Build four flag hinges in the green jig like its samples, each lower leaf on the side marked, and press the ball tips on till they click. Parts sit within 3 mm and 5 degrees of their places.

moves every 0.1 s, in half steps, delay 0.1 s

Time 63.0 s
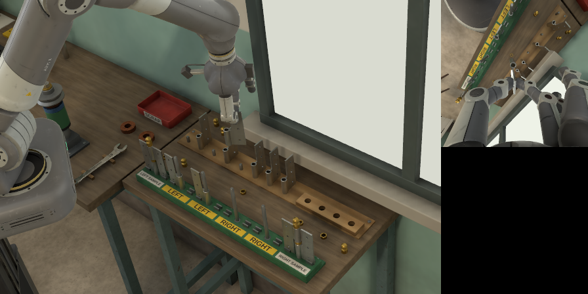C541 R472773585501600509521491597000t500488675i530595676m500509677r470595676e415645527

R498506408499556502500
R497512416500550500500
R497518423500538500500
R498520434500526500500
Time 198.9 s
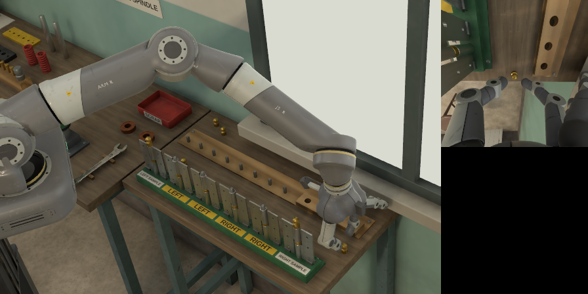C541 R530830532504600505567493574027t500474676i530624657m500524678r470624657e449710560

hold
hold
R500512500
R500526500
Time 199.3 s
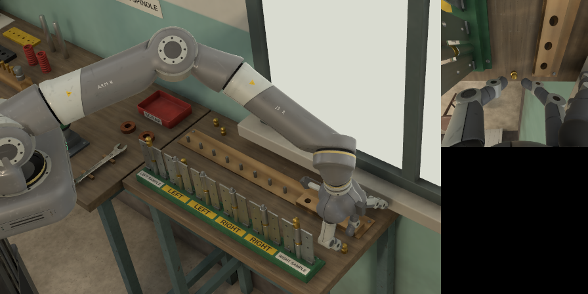C541 R531830532505600505567493574027t500474676i530624657m500524678r470624657e449710560

R500530500
R501526503t500503500m500496500
R501518503t500504500m500495500
R500512500t500504500m500495500
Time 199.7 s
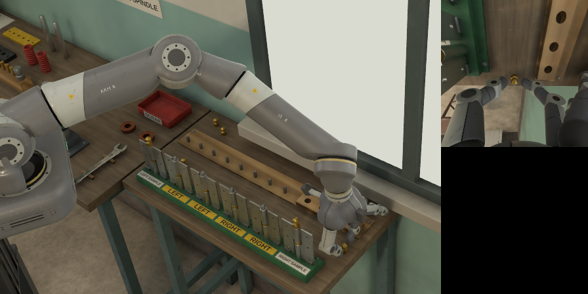C541 R531836533504600505567493574025t500475676i530624657m500523678r470624657e450714560

R500508500t500504500m500495500
R500504500t500504500m500495500
Rt500504500m500495500
R500500500t500504500m500495500
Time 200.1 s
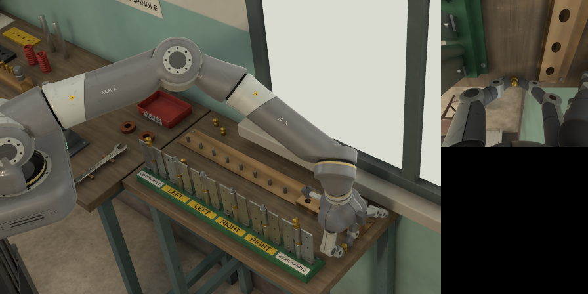C541 R531838533504600505567493574014t500479676i530624657m500517678r470624657e450716559

Rt500505498i500500501m500490496r500499501
Rt500519491i500496504m500469483r500495504
R499496502t500532483i500493506m500453468r500493506
R499478502t500535480i500493506m500450463r500492506
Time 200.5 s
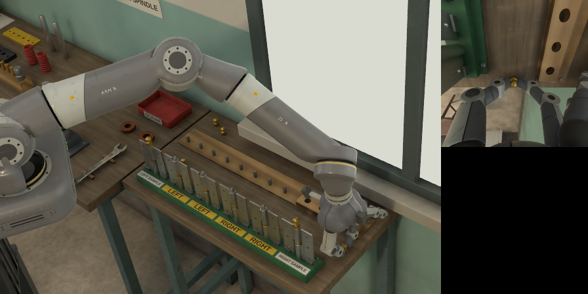C541 R531838533504600505567493574009t500481675i530623659m500514677r470622659e450716559

R500454500t500535480i500492506m500449463r500492506
R494428500i500492506r500492506
R489408501i500492506r500492505
R482400502i500492505r500492505
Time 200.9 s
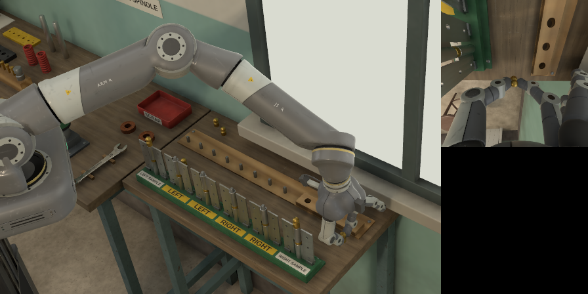C541 R530825533505600505567493574008t500483674i530613666m500514677r470612666e448708561

R477400505i500492505r500492505
R472402507i500493504r500492505
R468404508i500493504r500492504
R461406508i500494503r500491504
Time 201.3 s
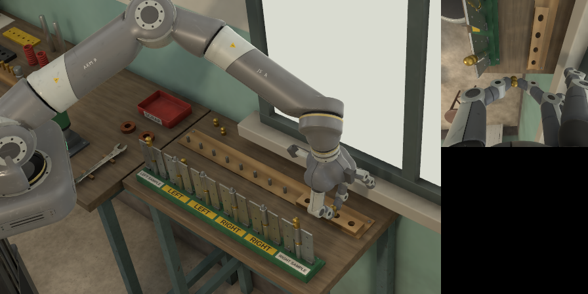C541 R525803534505600505567493574008t500483674i530604672m500514677r470602672e441691565

R459406509
R454410510i500496502r500496502
R448412510
R443416512
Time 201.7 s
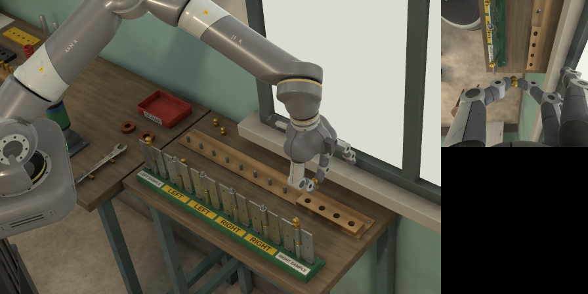C541 R515783536505600505567493574008t500483674i530598675m500514677r470595676e431675569

R436422514
R429436516
R424456518
R426496517
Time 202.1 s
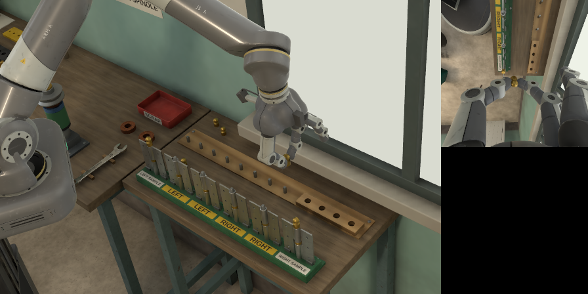C541 R500767539505600505567492574008t500483674i530597676m500514677r470595676e415660572

R434538513
R454572510
R470590507
R482596504
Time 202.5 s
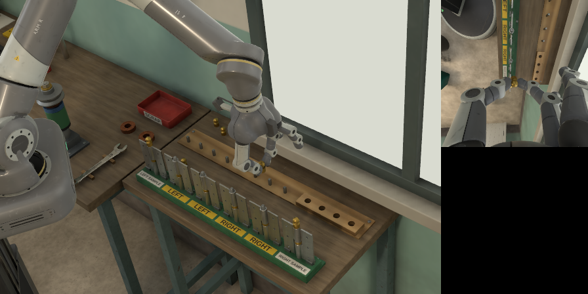C541 R487777542505600505567493574008t500483674i530597676m500514677r470594676e407656576

R490590503
R496576501
R498560499
R498540499
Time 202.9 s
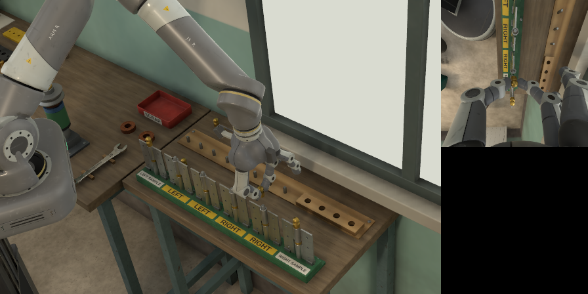C541 R485796543504600505567494574008t500483674i530597676m500514677r470594676e415665579

R498524499
R498510499
R500502500
hold
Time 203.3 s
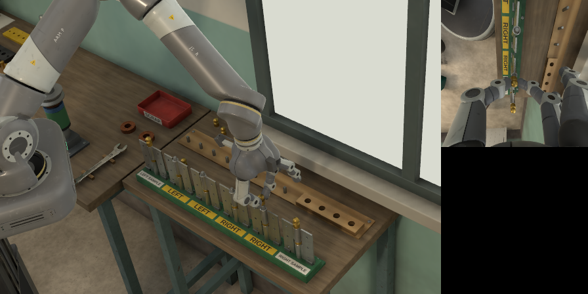C541 R485801543504600505567493574008t500483674i530597676m500514677r470594676e418668579

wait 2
R500502500
R500506500503500499500
R501508503
R499508502501500498500
R500510500
